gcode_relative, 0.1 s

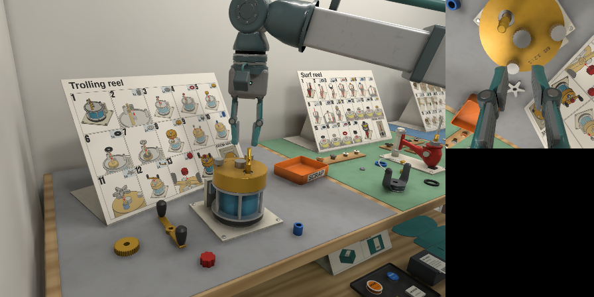R 513 -581 167, 0 0 -100, 77 -64 0, 27. Base. Camera 846 -104 336, -48 -82 -32, -87 50 3

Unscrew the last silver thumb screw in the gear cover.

G91 G1 X-2.1 Y0.5 Z0.0 A-0.4 B0.3 C-11.8 S26.6
